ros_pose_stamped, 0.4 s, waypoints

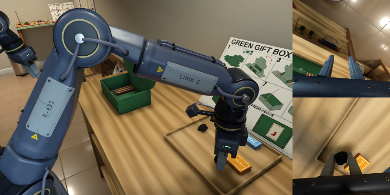R 403 -542 56, 0 0 -100, 97 23 0, 29. L 356 189 183, 26 0 -97, 1 100 0, 34. Base. Camera 11 -584 478, 70 49 -52, 54 -84 -6
right_pose: {position: {x: 0.4035, y: -0.5425, z: 0.0559}, orientation: {x: 0.621, y: 0.784, z: 0.000, w: 0.000}}
right_gripper: {position: 0.0286}
left_pose: {position: {x: 0.3562, y: 0.1886, z: 0.1827}, orientation: {x: 0.003, y: 0.991, z: 0.000, w: 0.131}}
left_gripper: {position: 0.0341}
base: {forward: 0.0000, left: 0.0000, turn_left: 0.000}

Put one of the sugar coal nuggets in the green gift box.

right_pose: {position: {x: 0.4404, y: -0.4128, z: 0.0905}, orientation: {x: 0.560, y: 0.828, z: 0.000, w: 0.000}}
right_gripper: {position: 0.0140}
left_pose: {position: {x: 0.3560, y: 0.1889, z: 0.1828}, orientation: {x: 0.002, y: 0.991, z: -0.001, w: 0.131}}
base: {forward: 0.0000, left: -0.0001, turn_left: 0.000}
